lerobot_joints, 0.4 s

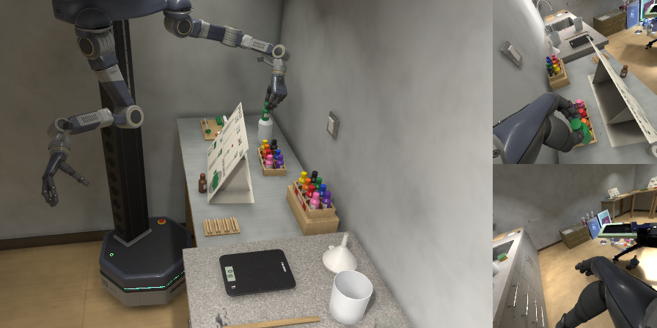R joints -14 18 98 101 29 -60 6, 358 -560 241, 76 7 -64, 9 -100 0, 96, tips 15 -12 123, 21 106 124, 4 106 125, -13 107 122, -28 104 102. L joints 72 72 -86 70 101 -74 -35, 476 370 275, -30 -15 -94, -80 57 16, 15, tips 15 -31 124, 24 -62 125, 6 -62 126, -10 -43 56, -22 -42 51. Torso joints 825. Base. Camera 1420 -1107 1067, -48 69 -54, 79 61 6
{"right_j1.pos": -13.8, "right_j2.pos": 18.2, "right_j3.pos": 97.6, "right_j4.pos": 101.1, "right_j5.pos": 28.9, "right_j6.pos": -59.8, "right_j7.pos": 5.7, "right_grip.pos": 100, "right_thumb_x.pos": 15.0, "right_thumb_y.pos": -12.1, "right_thumb_z.pos": 123.1, "right_index_x.pos": 21.1, "right_index_y.pos": 105.7, "right_index_z.pos": 124.2, "right_middle_x.pos": 4.0, "right_middle_y.pos": 106.3, "right_middle_z.pos": 125.3, "right_ring_x.pos": -12.5, "right_ring_y.pos": 106.7, "right_ring_z.pos": 121.6, "right_little_x.pos": -28.1, "right_little_y.pos": 104.4, "right_little_z.pos": 102.2, "left_j1.pos": 71.7, "left_j2.pos": 72.3, "left_j3.pos": -86.4, "left_j4.pos": 70.2, "left_j5.pos": 101.5, "left_j6.pos": -74.1, "left_j7.pos": -35.1, "left_grip.pos": 16, "left_thumb_x.pos": 15.1, "left_thumb_y.pos": -31.4, "left_thumb_z.pos": 124.3, "left_index_x.pos": 23.7, "left_index_y.pos": -61.5, "left_index_z.pos": 125.4, "left_middle_x.pos": 6.3, "left_middle_y.pos": -62.1, "left_middle_z.pos": 125.7, "left_ring_x.pos": -10.0, "left_ring_y.pos": -42.7, "left_ring_z.pos": 55.7, "left_little_x.pos": -22.0, "left_little_y.pos": -42.0, "left_little_z.pos": 51.0, "t1.pos": 824.7, "forward.pos": 0.0, "left.pos": 0.0, "turn_left.pos": 0.0}

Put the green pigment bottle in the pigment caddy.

{"right_j1.pos": -13.9, "right_j2.pos": 18.2, "right_j3.pos": 97.7, "right_j4.pos": 101.1, "right_j5.pos": 29.0, "right_j6.pos": -59.9, "right_j7.pos": 5.7, "right_grip.pos": 100, "right_thumb_x.pos": 14.9, "right_thumb_y.pos": -12.0, "right_thumb_z.pos": 123.1, "right_index_x.pos": 21.1, "right_index_y.pos": 105.6, "right_index_z.pos": 124.3, "right_middle_x.pos": 3.9, "right_middle_y.pos": 106.3, "right_middle_z.pos": 125.3, "right_ring_x.pos": -12.6, "right_ring_y.pos": 106.7, "right_ring_z.pos": 121.6, "right_little_x.pos": -28.2, "right_little_y.pos": 104.3, "right_little_z.pos": 102.2, "left_j1.pos": 68.1, "left_j2.pos": 72.9, "left_j3.pos": -87.5, "left_j4.pos": 71.9, "left_j5.pos": 92.7, "left_j6.pos": -61.1, "left_j7.pos": -14.9, "left_grip.pos": 0, "left_thumb_x.pos": 17.1, "left_thumb_y.pos": -46.1, "left_thumb_z.pos": 119.7, "left_index_x.pos": 22.8, "left_index_y.pos": -54.4, "left_index_z.pos": 123.4, "left_middle_x.pos": 5.6, "left_middle_y.pos": -54.7, "left_middle_z.pos": 122.9, "left_ring_x.pos": -10.1, "left_ring_y.pos": -42.9, "left_ring_z.pos": 55.5, "left_little_x.pos": -21.6, "left_little_y.pos": -42.1, "left_little_z.pos": 51.1, "t1.pos": 824.9, "forward.pos": 0.1, "left.pos": -0.1, "turn_left.pos": 0.0}
